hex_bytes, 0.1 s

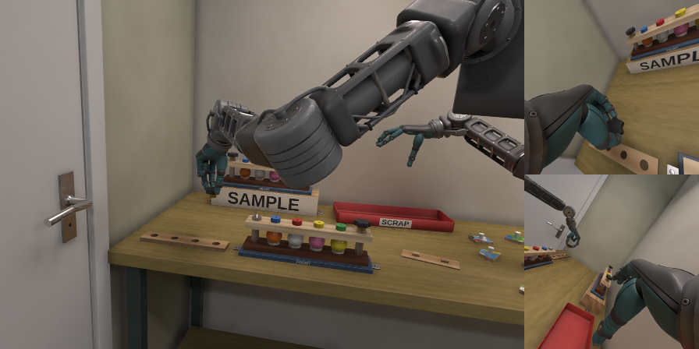R 450 166 1176, -49 87 5, -86 -50 12, 96, tips 15 -12 123, 21 106 124, 4 106 125, -13 107 122. L -116 252 933, -1 100 0, 54 0 -84, 30, tips 15 -24 124, 24 -69 125, 6 -68 125, -10 -43 56. Base. Camera 1263, 1 22 98, 100 -6 0

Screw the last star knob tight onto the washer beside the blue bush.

80080080080080080000080080080080080080080080080080080080088C90F7DD8187FA75FD8E800800800800800800800800800800800800800800800
